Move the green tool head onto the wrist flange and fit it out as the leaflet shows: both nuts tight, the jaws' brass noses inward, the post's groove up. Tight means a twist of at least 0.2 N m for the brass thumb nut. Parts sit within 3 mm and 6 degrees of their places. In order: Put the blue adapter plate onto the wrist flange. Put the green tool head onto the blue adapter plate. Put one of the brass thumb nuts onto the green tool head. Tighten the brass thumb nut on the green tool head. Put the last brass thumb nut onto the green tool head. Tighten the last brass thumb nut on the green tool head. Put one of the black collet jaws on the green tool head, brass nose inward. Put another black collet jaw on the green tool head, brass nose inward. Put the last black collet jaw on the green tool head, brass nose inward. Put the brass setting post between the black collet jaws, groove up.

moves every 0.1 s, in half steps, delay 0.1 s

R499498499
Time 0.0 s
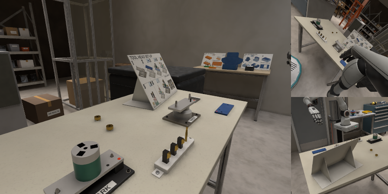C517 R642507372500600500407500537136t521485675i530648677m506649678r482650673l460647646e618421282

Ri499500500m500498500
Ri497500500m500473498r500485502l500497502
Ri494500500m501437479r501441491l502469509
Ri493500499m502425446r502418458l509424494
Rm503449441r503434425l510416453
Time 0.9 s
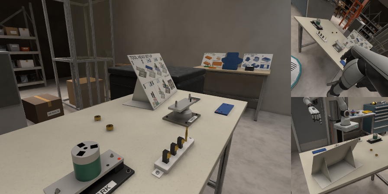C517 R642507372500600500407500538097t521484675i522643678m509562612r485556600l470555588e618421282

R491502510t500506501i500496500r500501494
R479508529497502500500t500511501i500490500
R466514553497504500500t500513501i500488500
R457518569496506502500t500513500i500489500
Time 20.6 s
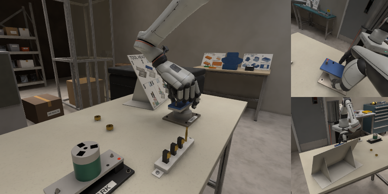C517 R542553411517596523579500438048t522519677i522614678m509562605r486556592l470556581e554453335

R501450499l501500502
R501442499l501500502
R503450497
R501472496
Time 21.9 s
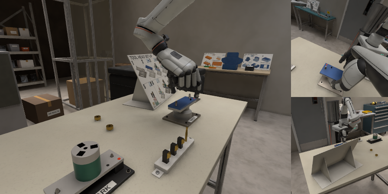C517 R542541411518596523579500438061t521511678i524624680m508562622r486557594l470556585e556449332

Rt500478497i509519497m501571543
Rm502554515
Rm502530501
Rm501513499
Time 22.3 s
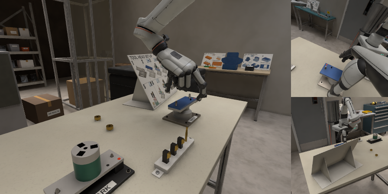C517 R542541411518596523579500438136t521485675i534648677m508641679r486557594l470556585e556449332

Rt500504501i500498501m500502499
R501484499t500510502i500492501m500493500
R501464499t500515501i500488501m500488500
R501452499t500512500i500492499m500488500
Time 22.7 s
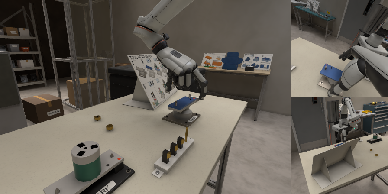C517 R542539412518596523579500438127t521493677i534640680m509643678r486557594l470556585e556449332

R501454496t500509500m500489500
R500468497t500510500i500494499m500488500
Rt500511500i500489500m500488500
Rt500510500i500488500m500488500
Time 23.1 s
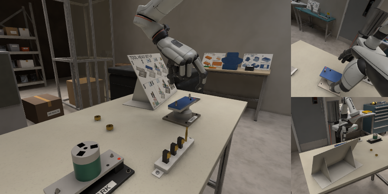C517 R542530411517596523579501438100t521508677i534630678m509627678r486557594l470556585e557446330

Rt500502500i500489500m500495500
Rt500502500i500495500m500496500
Ri500497500
R503498497t500502500m500499500
Ri500497500m500498500l500500499
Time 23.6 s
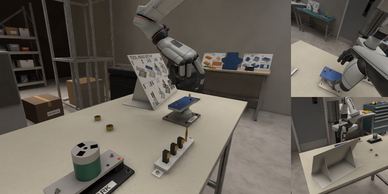C517 R542531411518596523579500438082t521514677i534618678m509617678r486557594l470556585e557446331

Rt500506500i500495500m500496499r500501497l500500497
R503498497t500501500i500499500m500499500r500501500l500499500
Ri500502500m500502500r500500501l500500501
hold
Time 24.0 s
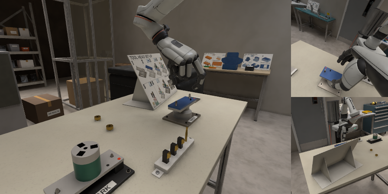C517 R542531411518596523578500438076t521517677i534615678m509615678r486558593l470555584e557446330

B500501500
B498510500
Rl501500500 B494524500
B490538500
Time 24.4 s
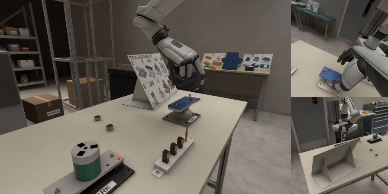C517 R542531409518596522578500438080t521516677i534617678m509617678r486557594l469556584e557446329

B487548500
B486552500
B488549500
B490542500
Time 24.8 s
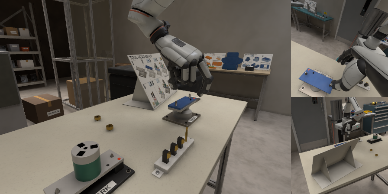C517 R539530387517596523578500438080t521516677i534617678m509617678r486557594l470556584e555446309

B492530500
B496514500
R504500504
hold
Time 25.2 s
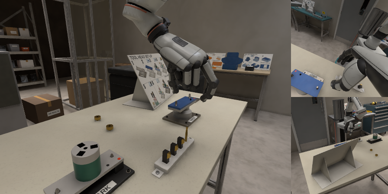C517 R537530376518596523579501438080t521516677i534617678m509617678r486557594l470556584e553446295

hold
hold
R489496482493494505500
R476494467484486512500
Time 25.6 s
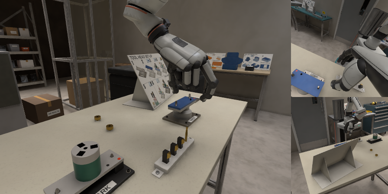C517 R537531376517596522579500438080t521516677i534617678m509617678r486557594l470556584e553446296

R465488455477478520500
R462486452470472527500
R462486455465470530500
R464488462463468532500
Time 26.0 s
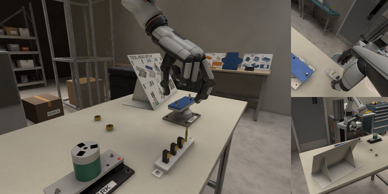C517 R528529366498600505588504453080t521516677i534617678m509617678r486557594l470556584e554442292

R466492469466466534500
R469496472469466537500
R472502474471466538500
R475506477472468540500
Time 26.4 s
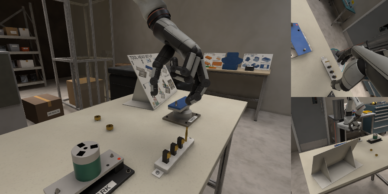C517 R519528358475594477595519475080t521516677i534617678m509617678r486557594l470556584e557440292

R476508479475468542500
R479508478478468545500
R481510480481468545500
R481510483482470546500
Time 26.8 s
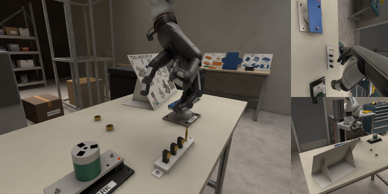C517 R512529352457576452589546493080t521516677i534617678m509617678r486557594l470556584e560440293

R481512483485470549500
R484512482490472550500
R484510482493474550500
R482510481497474551500
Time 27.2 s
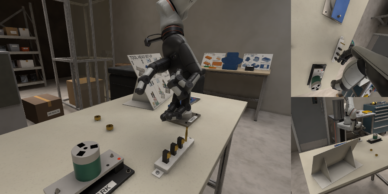C517 R507531348447552433566575505080t521516677i534617678m509617678r486557594l470556584e564440296

R482512481498476552500
R484510482503478554500
R484510482507482555500
R484510482510484555500
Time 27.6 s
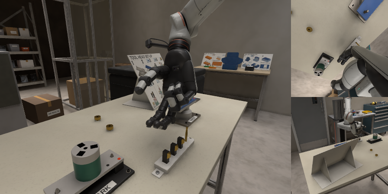C517 R502532344445529422529595514080t521516677i534617678m509617678r486557594l470556584e567441298

R484510482514486553500
R484508482518488551500
R485506481524492551500
R485506481527496551500
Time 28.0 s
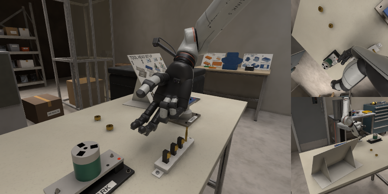C517 R498534340446516417487596526080t521516677i534617678m509617678r486557594l470556584e570440298

R486504479531500549500
R486504479535502545500
R488502478540506539500
R486502477544510535500
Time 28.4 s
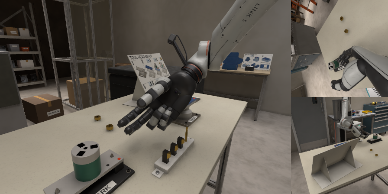C517 R494535336443516420454575547080t521516677i534617678m509617678r486557594l470556584e573437296

R487500475548512530500
R489500474551514524500
R487498472553518516500
R486498471553520507500
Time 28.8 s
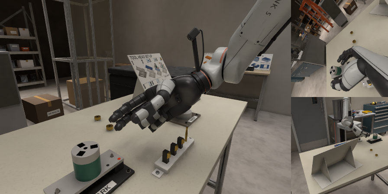C517 R490536332432531433446541574080t521516677i534617678m509617678r486557594l470556584e575430288

R484498470551520497500
R484498470549520488500
R483496471544518481500
R484498472537516477500
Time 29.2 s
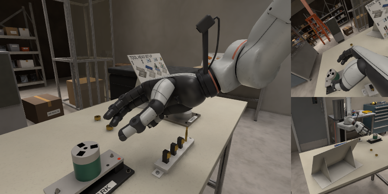C517 R486537328426555460458510590080t521516677i534617678m509617678r486557594l470556584e577422272

R483506477525510482500
R482514481512504489500
R485512489505502494500
hold
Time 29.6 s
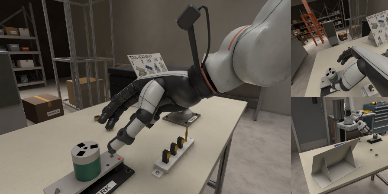C517 R483540325432568474465500594080t521516677i534617678m509617678r486557594l470556584e577418260

hold
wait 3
R500500500
R499500501
hold
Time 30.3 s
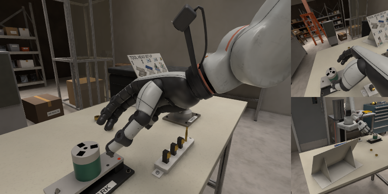C517 R482540325432569475465500594080t521516677i534617678m509617678r486557594l470556584e577418260

hold
hold
R490514493t500504500i500495500m500495500
R474530487
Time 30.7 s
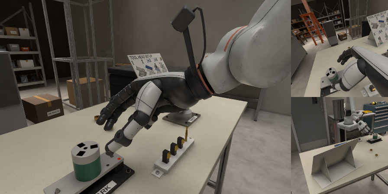C517 R482540325432569475465500594080t521516677i534617678m509617678r486557594l470556584e577418260

R464540483t500504500i500495500m500495500
R461540484t500504500i500497500m500497500
R465536485500500500500t500502500
R473528489t500509499i500495499m500496499r500500497l500500498
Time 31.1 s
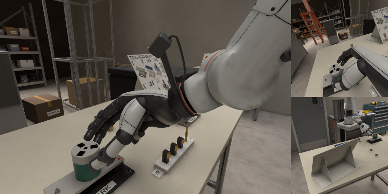C517 R474549322432569474465500594068t521521677i534611678m509611678r486557594l470556584e569421266

R487514494t500501500i500499500m500499500r500500501l500499500
Rt500499500i500501500m500501500r500500501l500500501
hold
hold
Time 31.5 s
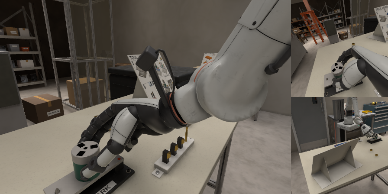C517 R471552321432569474465500594065t521523677i534609678m509610678r486557594l470555585e565423268

Rt500503500i500497500m500497500
Rt500505500i500495500m500495500
Rt500505500
Rt500505500i500495500m500495500
Rt500504500i500496500m500496500
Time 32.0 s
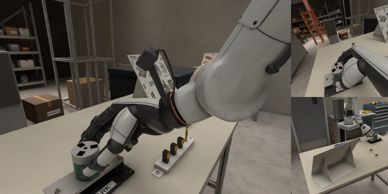C517 R471552321432569474465500594057t521527677i534605678m509606678r486557594l470556585e565423268

Rt500504500i500496500m500495500
Rt500500499i500501500m500501500
Rt501511498i499495499m500496499r500500498l501500498
Rt502523495i499489498m500490497r500500496l501500496
Rt502532492i498484497m500484495r500500496
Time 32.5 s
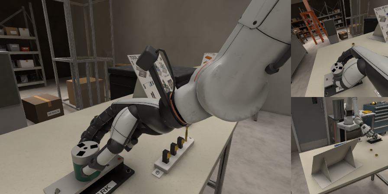C517 R471552321432569474465500594051t522531676i534603678m509603678r486557593l470556584e565423268

Rr500500496l501501496
Rt502531491i498483496m499484495r500500496l501501496
Rr500500496
Rr500501496l500501497
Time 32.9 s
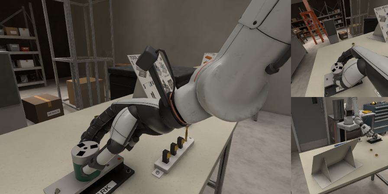C517 R471552321432569474465500594047t521533676i533601678m509602677r486557588l470557579e565423268

Rr500501496l500501497
R500496500
R500490500r499501497l500501497
R501480499
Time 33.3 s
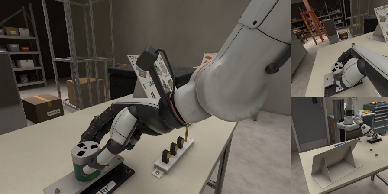C517 R471552321432569474465500594047t521533676i533601678m508602677r487558583l470558575e565423268

R501472499t504531492r499502498l500501498
R501470499
R503466500
R503464500r500502499
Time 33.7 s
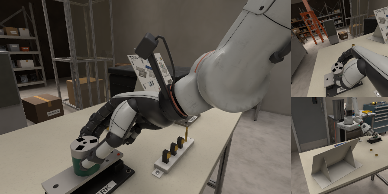C517 R471547321432569475465500594047t521533676i533601678m508602677r486559580l469559573e568421265

R501474501
hold
hold
hold
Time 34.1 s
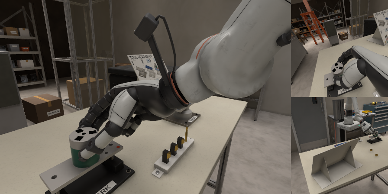C517 R471543321432569474465500594047t521533676i533601678m508602677r486561580l469559572e570420262

R513480512
R525464526
R541450548
R554448565
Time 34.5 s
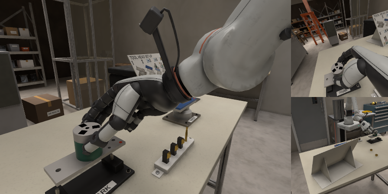C517 R473540324432569475465500594047t521533676i533601678m508602677r486561580l469559572e573419261

R565450580
R568460586
R571466591
R571472589
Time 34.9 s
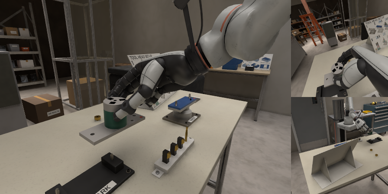C517 R486530340432569474465500594047t521533676i533601678m508602677r486561580l469559572e579418262

R572474590
R575478593
R572484590
R571488589
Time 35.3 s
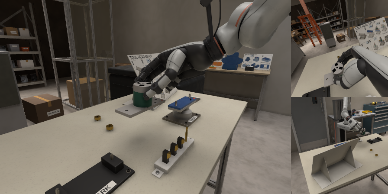C517 R502525360432569474464500593047t521533676i533601678m508602677r486561580l469559572e583420270

R572490590501502499500
R574492591
R572494590
R572498590
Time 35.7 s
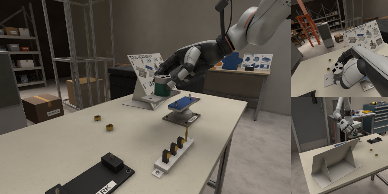C517 R518524380433569474465501594047t521533676i533601678m508601677r486561580l469559572e586425282

R571504589
R569512587
R565518580501502499500
R556524567
